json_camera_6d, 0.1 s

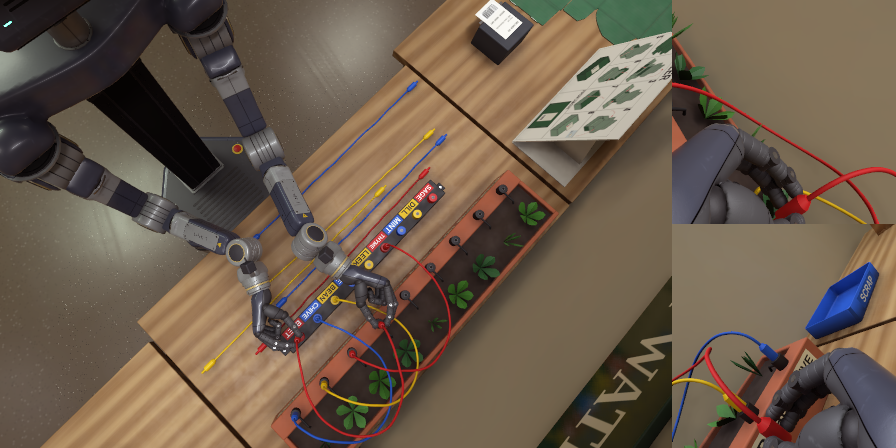R -97 265 933, 86 52 3, -50 84 -20, 9, tips 15 33 124, 24 58 125, 7 57 125, -10 43 56, -22 42 51. L 100 213 886, 24 97 -8, -97 23 -6, 9, tips 15 -33 124, 24 -57 125, 6 -56 125, -10 -42 56, -22 -42 51. Base. Camera 1932, 2 -20 -98
{"right": {"position": [-0.097, 0.265, 0.933], "rotation": [0.126, -0.161, -0.979, -0.503, 0.840, -0.203], "gripper": 0.009, "thumb": [0.015, 0.033, 0.124], "index": [0.024, 0.058, 0.125], "middle": [0.007, 0.057, 0.125], "ring": [-0.010, 0.043, 0.056], "little": [-0.022, 0.042, 0.051]}, "left": {"position": [0.100, 0.213, 0.886], "rotation": [0.036, -0.090, -0.995, -0.971, 0.234, -0.056], "gripper": 0.009, "thumb": [0.015, -0.033, 0.124], "index": [0.024, -0.057, 0.125], "middle": [0.006, -0.056, 0.125], "ring": [-0.010, -0.042, 0.056], "little": [-0.022, -0.042, 0.051]}, "base": [0.000, 0.000, 0.000]}

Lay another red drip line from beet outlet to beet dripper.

{"right": {"position": [-0.097, 0.268, 0.953], "rotation": [0.122, -0.160, -0.980, -0.499, 0.843, -0.199], "gripper": 0.000, "thumb": [0.017, 0.053, 0.117], "index": [0.022, 0.049, 0.121], "middle": [0.006, 0.047, 0.120], "ring": [-0.011, 0.042, 0.057], "little": [-0.022, 0.042, 0.051]}, "left": {"position": [0.101, 0.219, 0.908], "rotation": [0.039, -0.098, -0.994, -0.971, 0.230, -0.060], "gripper": 0.000, "thumb": [0.017, -0.052, 0.117], "index": [0.022, -0.047, 0.121], "middle": [0.006, -0.048, 0.121], "ring": [-0.010, -0.042, 0.057], "little": [-0.021, -0.041, 0.051]}, "base": [0.000, 0.000, 0.000]}
